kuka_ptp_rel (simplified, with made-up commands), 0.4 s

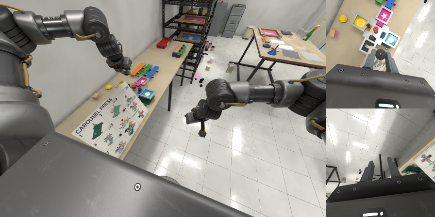R joints 92 8 -104 111 -70 -22 159, 482 -15 203, 29 17 -94, -54 84 -1, 38. L joints 118 54 -115 107 -74 -11 -28, 583 428 355, 43 15 -89, 21 -98 -6, 28. Torso joints 890. Base. Head 20 52. Camera 122 24 729, 58 21 -78, 34 -94 0

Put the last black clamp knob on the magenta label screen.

R: PTP_REL {A1 -0.02, A2 0.21, A3 0.00, A4 0.15, A5 0.07, A6 -0.06, A7 -0.07}
L: PTP_REL {A1 0.04, A2 -0.05, A3 0.02, A4 0.23, A5 -0.13, A6 -0.05, A7 0.25}
L: GRIP(0.4)
SET_base({forward 111.4, left 2.9, turn_left 3.05})
